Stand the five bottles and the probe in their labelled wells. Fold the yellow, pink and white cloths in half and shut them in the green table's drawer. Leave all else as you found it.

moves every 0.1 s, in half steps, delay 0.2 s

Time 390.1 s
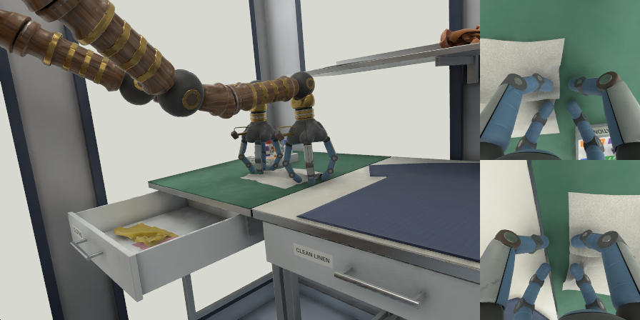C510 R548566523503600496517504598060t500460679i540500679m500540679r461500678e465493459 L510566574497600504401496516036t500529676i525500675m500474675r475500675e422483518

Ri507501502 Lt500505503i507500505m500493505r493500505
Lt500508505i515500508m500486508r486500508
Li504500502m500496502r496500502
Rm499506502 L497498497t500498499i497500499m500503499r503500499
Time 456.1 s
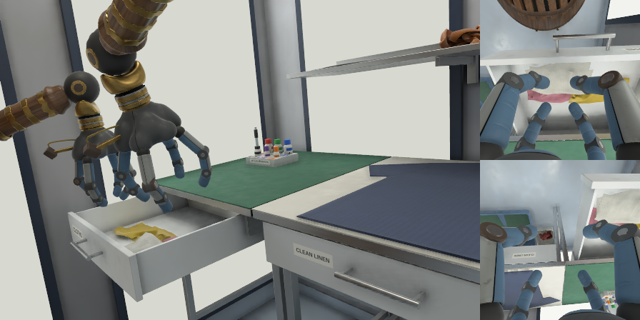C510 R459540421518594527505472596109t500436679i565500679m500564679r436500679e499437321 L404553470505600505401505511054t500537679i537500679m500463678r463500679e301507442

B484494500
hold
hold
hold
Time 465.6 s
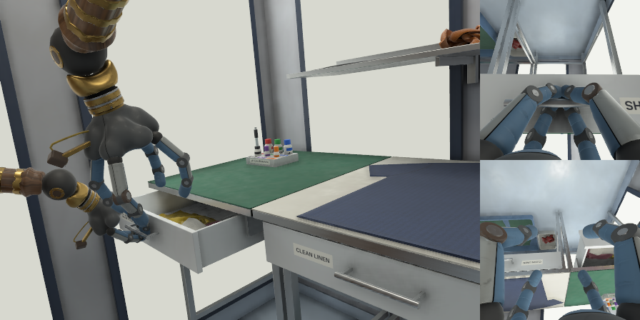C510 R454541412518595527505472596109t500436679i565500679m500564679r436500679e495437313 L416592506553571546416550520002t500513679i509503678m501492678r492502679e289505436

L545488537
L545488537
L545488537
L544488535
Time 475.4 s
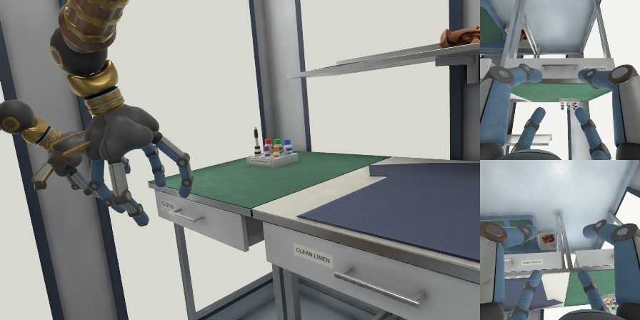C510 R454541412518595527505472596109t500436679i565500679m500564679r436500679e495437313 L402546493553571546416550521089t500555679i554500679m500446679r445500679e264495435

hold
hold
hold
hold
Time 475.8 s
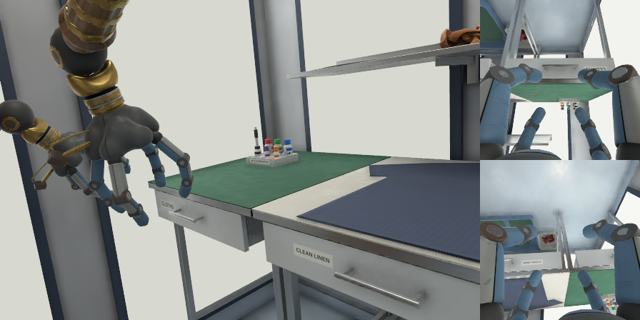C510 R454541412518595527505472596109t500436679i565500679m500564679r436500679e495437313 L402546493553571546416550521089t500555679i554500679m500446679r445500679e264495435

done
